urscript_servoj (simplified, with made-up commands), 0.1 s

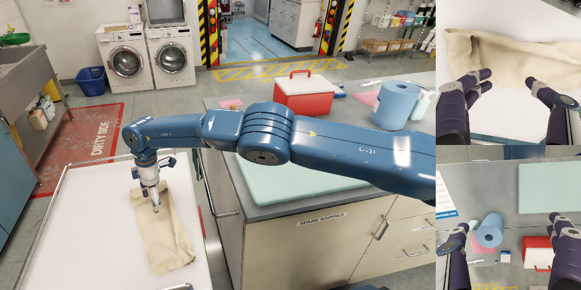R joints 162 0 76 0 -84 -90, 547 -225 422, 0 0 -100, 0 100 0, 126, tips 0 -75 146, 12 74 147, -12 74 147. L joints 125 65 37 -36 -69 -33, 406 781 102, -2 7 -100, -96 -27 0, 54, tips 0 36 145, 12 -35 147, -12 -35 147. Torso joints 783. Camera -136 678 676, 79 -15 -59, -21 -98 -3
right: servoj([2.8254, 0.0002, 1.3339, 0.0002, -1.4747, -1.5708])
right: rq_move(0)
right: set_thumb([0.000, -0.075, 0.146])
right: set_index([0.012, 0.074, 0.147])
right: set_middle([-0.012, 0.074, 0.147])
left: servoj([2.1758, 1.1376, 0.6498, -0.6255, -1.2044, -0.5742])
left: rq_move(146)
left: set_thumb([0.000, 0.036, 0.145])
left: set_index([0.012, -0.035, 0.147])
left: set_middle([-0.012, -0.035, 0.147])
set_torso([0.783])

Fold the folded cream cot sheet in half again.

right: servoj([2.8263, 0.0001, 1.3347, 0.0000, -1.4752, -1.5707])
left: servoj([2.0629, 1.1314, 0.6251, -0.5107, -1.1334, -0.6093])
left: rq_move(145)
left: set_thumb([0.000, 0.037, 0.145])
left: set_index([0.012, -0.036, 0.147])
